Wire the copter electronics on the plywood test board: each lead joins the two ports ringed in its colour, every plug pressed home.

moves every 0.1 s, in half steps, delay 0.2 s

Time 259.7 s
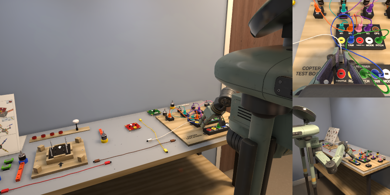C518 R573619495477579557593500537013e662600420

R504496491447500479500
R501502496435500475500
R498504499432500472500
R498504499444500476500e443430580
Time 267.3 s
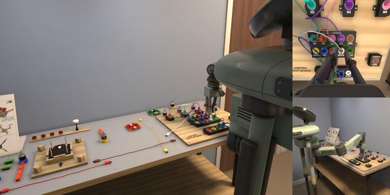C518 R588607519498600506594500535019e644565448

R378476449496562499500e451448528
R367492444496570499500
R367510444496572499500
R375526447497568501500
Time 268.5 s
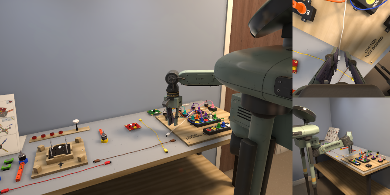C518 R529617494501600500574500433019e614557467

R494504498
R497502501
hold
hold
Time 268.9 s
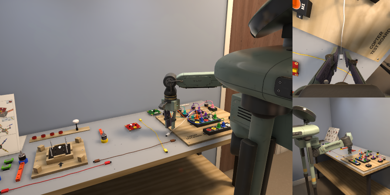C518 R527619493500600500572500430019e613557468

hold
R494518494500502500500
R489538488
R488542490
R493534496
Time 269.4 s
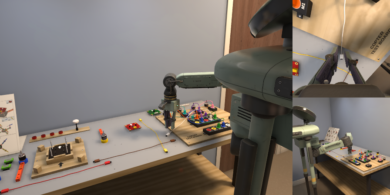C518 R526621493500600500571500430019e613559469

R497522498
R498514499
hold
hold
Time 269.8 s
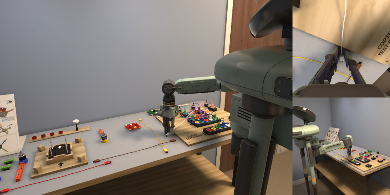C518 R525628491500600500571500430019e612561470

R500500500500500500491
hold
hold
hold
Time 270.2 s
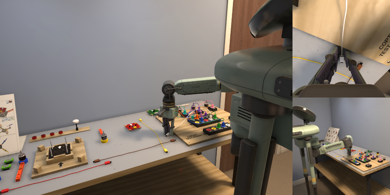C518 R525628491500600500571500430016e612561470

hold
hold
R500484500
R503466499502498501500
R512438503503494499500
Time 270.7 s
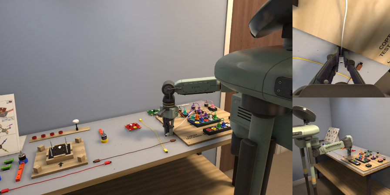C518 R525627491500600499571500430012e612561470

R527420506507488497500
R558412514514472493500
R590416520522456488500
R614426527526446486500
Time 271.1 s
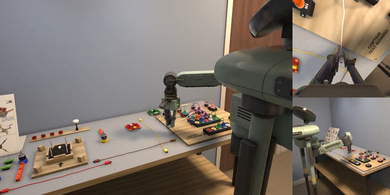C518 R530612493501600505578502437012e617553465

R626436530529442485500
R634458532531440489500
R638480533533438493500
R640498534534440499500
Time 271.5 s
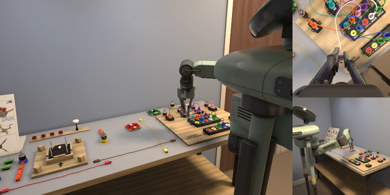C518 R556599499503596527596504474012e637551449

R640506534536440500500
R637518532535444497500
R623530528534452496500
R596550522525466498500
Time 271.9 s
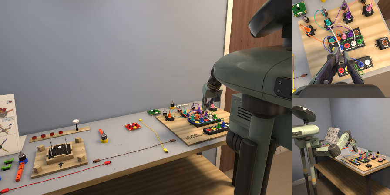C518 R584600505488587549599504517012e661571424

R570562517517476499500
R546556511510486499500
R527538506504492501500
R513520502
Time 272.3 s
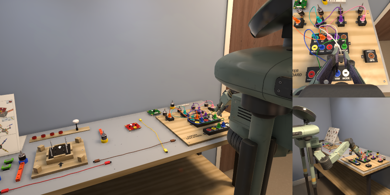C518 R600611509478579557593500536012e667591407

R504508501
hold
hold
R499526502
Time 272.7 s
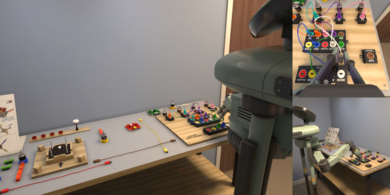C518 R602613509477579557593500537012e667593405

R498550503
R498548503
R498522499
R503504492
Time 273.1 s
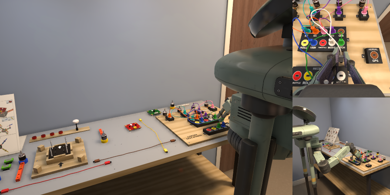C518 R602621510477579557593501537012e667597405

R504494491
R505488489497500498500
R505484489489500495500
R504488491470500488500
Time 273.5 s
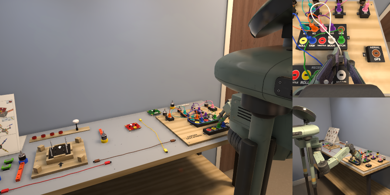C518 R602620508477579557593500537012e667596403

R503494495449500479500
R501500498434500473500
R500502500432500472500
R498502499445500478500
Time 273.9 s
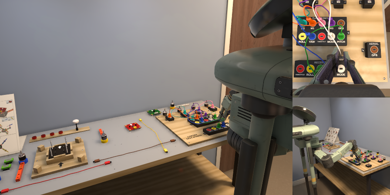C518 R603619507488595529593500537013e664579419

R498500499465500484500
R500498500484500492500
R501496498495500497494
R502488501500500500494
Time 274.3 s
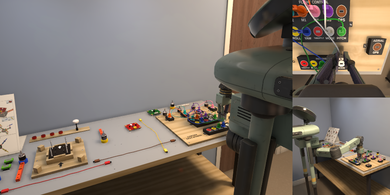C518 R603619507500600500593500537013e655570435

R500480500500500500494
R502476497
R505480489
R509488479
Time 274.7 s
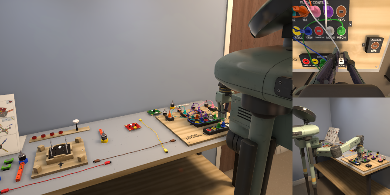C518 R603615507500600500593500537012e655568435

R509496475
R508500481
R504500491
R502500497
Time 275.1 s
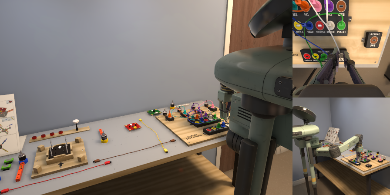C518 R604614503500600500593500537012e657568431

hold
R501500498
hold
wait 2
R499502504494500498500
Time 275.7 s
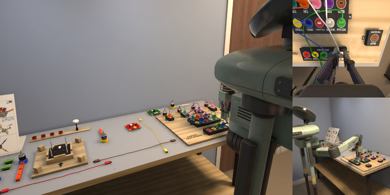C518 R605614502500600500593500537012e657568430

R497502508489500495500
R496502509487500494500
R496500507491500496500
hold
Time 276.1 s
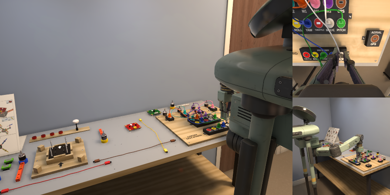C518 R604614503503600494593500537012e655566434

R499500502498500499500
hold
hold
hold
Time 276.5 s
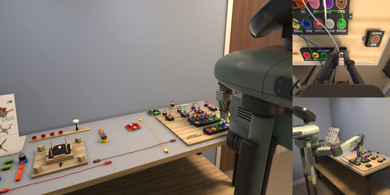C518 R604614504504600491593500537012e654566436

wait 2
R505502489
R509506479
R508506484
R504508493
R500508500
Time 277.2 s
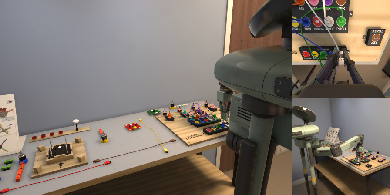C518 R605615501504600492593500537012e655567433

R499510502
R499510502
R500514500
R500518500
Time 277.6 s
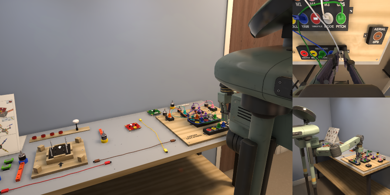C518 R605616501504600491593500537012e655567434

R500522500
R500518500
hold
hold
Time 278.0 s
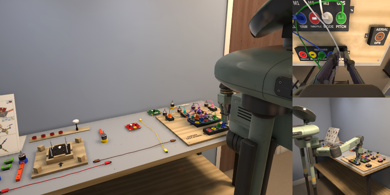C518 R605618501504600491593500537012e655568434

R502516501
R502518501
R502520501
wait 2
R500510500
R500502500
R500500500
R500498500
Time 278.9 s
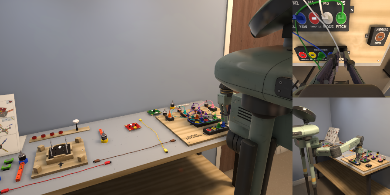C518 R605618501504600491593500537012e655568434

hold
hold
R500498500500500500510
R500498500500500500507
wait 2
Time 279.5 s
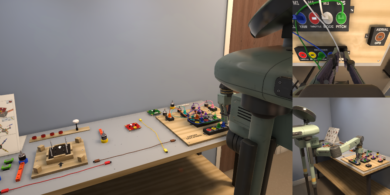C518 R605618501504600491593500537013e656568434

hold
hold
R500484500
R500464500
R496434499
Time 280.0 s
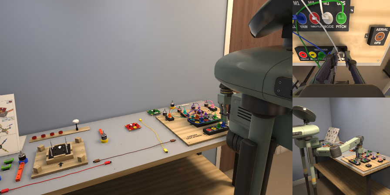C518 R605617501504600491593500537019e655568434

R489418495500502500500
R464424486500510500500
R435442475501518498500
R401468464501528498500
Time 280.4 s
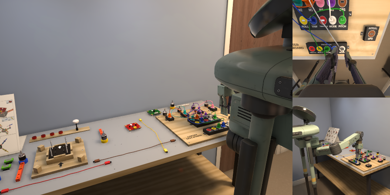C518 R602602500503600492594500534019e653560434

R378486456503534499500
R365498450502538501500e460460531
R365500448502538501500e452456533
R366500449502538501500e449468541
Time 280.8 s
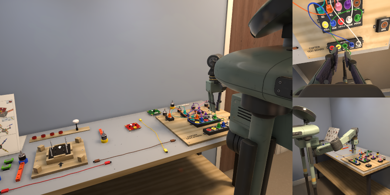C518 R575598490502600493600498509019e646552439

R366500449502538501500e441488557
R365498450502538501500e432506571
R365498450503536502500e423508571
R364500449503538502500e413510572
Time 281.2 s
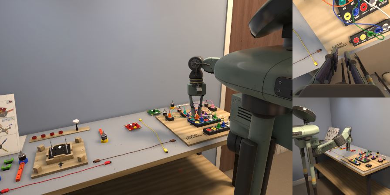C518 R552597481501600494599498486019e634548450

R362498448501538503500e399510570
R367500451501538503500e393508562
R368502450501538503500e384514558
R376510452502536501500e386506543
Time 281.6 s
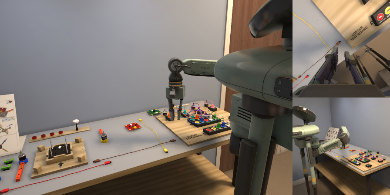C518 R524597470500600496592499460019e613549465

R381518456502534501500e384510534
R384528458502532501500e386518528
R392534461502530501500e391514517
R395538463502530501500
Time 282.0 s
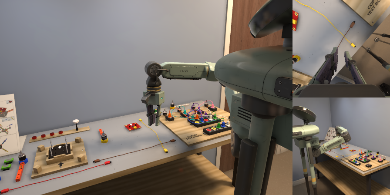C518 R499600461499600497579499439019e588551472

R392538461502530501500e388518503
R394538462503530499500e387532501
R394538462503530499500
R395538463502530501500
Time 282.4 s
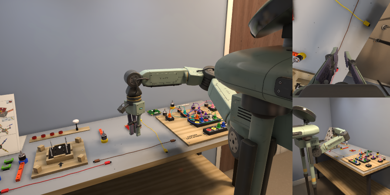C518 R477608452500600498564499423019e565555473

R395538463502530501500
R400538463502528501500
R406534468502526501500
R430526476502520501500
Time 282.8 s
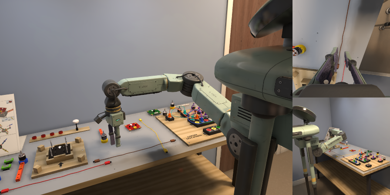C518 R455615444500600499547499412019e542558467

R452518486502514501500
R477508495
hold
hold
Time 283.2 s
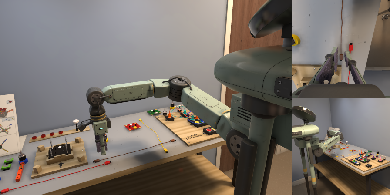C518 R444619440500600500538500407019e532560462

hold
R499500502500502500500
hold
R500500500500500500500
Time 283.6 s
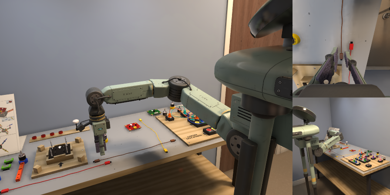C518 R444619440500600500537500407019e532560462

hold
R500504500
R492518497
R483534494500502500500
R483538494
R491534496
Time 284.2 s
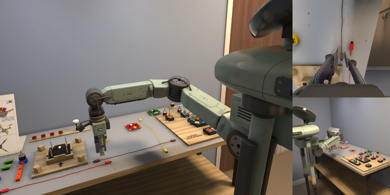C518 R443621440500600500537500407019e530562462

R497522501
R498514499
hold
hold
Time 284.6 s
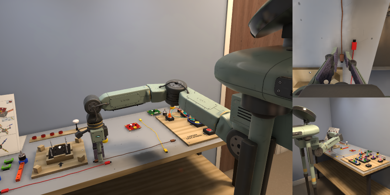C518 R441628439500600500536500407019e529564461

R500500500500500500490
R500500500500500500491
hold
hold
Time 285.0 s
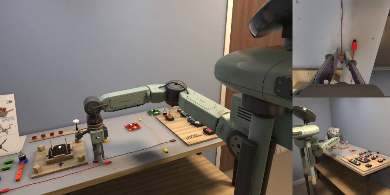C518 R441628439500600500536500407016e529564461

hold
hold
R500486500
R502468501
R503436502501500503500
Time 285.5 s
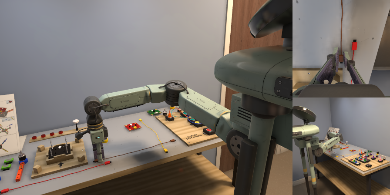C518 R441627439500600500536500407013e529564461

R509412504502500504500
R519394508503500507500
R524392511503500509500
R521414511503500509500
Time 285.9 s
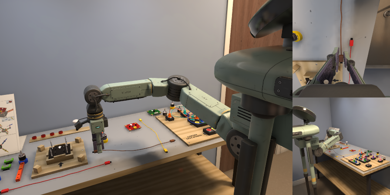C518 R443611440497600501536502407013e532556461

R516442508503500507500e524484506
R509474504e510502507
hold
hold
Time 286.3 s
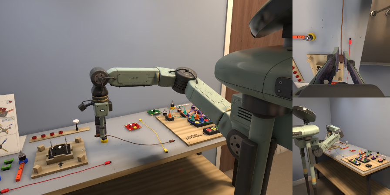C518 R447597441492600503536506407013e538551462

hold
B500498500
B500491500
B500482500
B499474500
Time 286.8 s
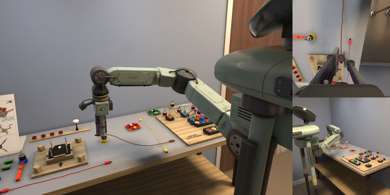C518 R448598442492600503536506407013e539551463

B499468500
B499463500
B499462500
B499463500
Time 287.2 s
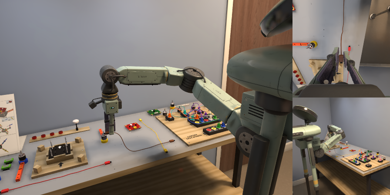C518 R460598446492600503536506407013e551551467

B499467500
B499473500
B500480500
B500490500
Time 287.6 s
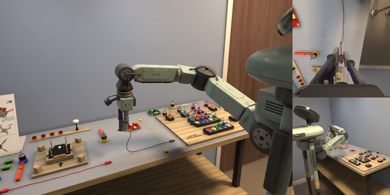C518 R473598451492600503536506407013e564551472

hold
hold
hold
hold
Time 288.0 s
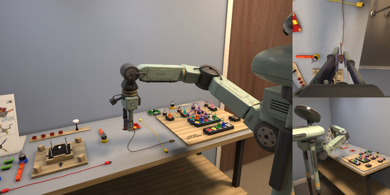C518 R475598452492600503536506407013e566551473

hold
hold
R521498501502494501500
R547496502505484503500
R585494505508472505500
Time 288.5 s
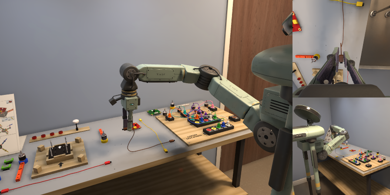C518 R475598452492600503536506407013e567551474

R617492507511460505500e607520548
R637490510514454504500e625534550
R645490511514452504500e637530539
R647488512517452504500e649510521
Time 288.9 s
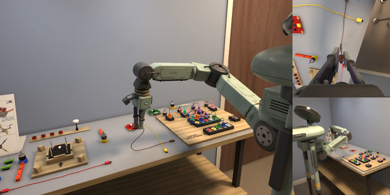C518 R494596453487599508555514418013e588553482

R645490516518450502500e653510507
R638494533519452496500e644524499
R631498552521454490500
R624502576523454484500e630530477
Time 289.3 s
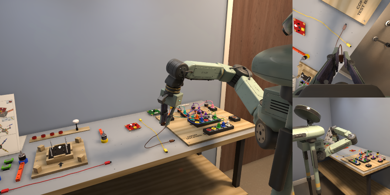C518 R524594456479597515579525444013e619557485

R616502590522454481500e632502455
R611502596521456478500e625502448
R612502599523456476500e618496436
R613504602521456475500e605510437
